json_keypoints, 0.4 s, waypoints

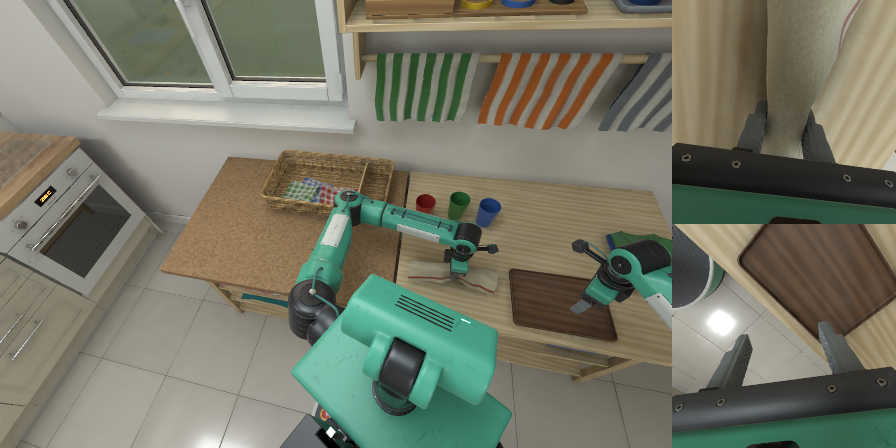R 575 -229 206, 1 0 -100, 100 -10 1, 70. L 534 85 40, 1 0 -100, -87 -49 -1, 33. Base. Camera -31 -30 1038, 37 46 -80, 67 -74 -11
{"right": {"points": [574.5, -229.6, 326.5, 530.3, -224.9, 206.2, 620.0, -233.9, 206.7]}, "left": {"points": [533.7, 84.7, 159.6, 511.4, 71.5, 39.5, 557.5, 97.7, 39.8]}, "base": [0.0, 0.0, 0.000]}

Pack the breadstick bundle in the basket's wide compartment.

{"right": {"points": [574.3, -229.5, 326.6, 530.2, -224.8, 206.3, 619.9, -233.8, 206.9]}, "left": {"points": [532.9, 91.3, 205.3, 513.2, 79.6, 85.2, 554.0, 102.8, 85.5]}, "base": [0.0, -0.2, -0.001]}
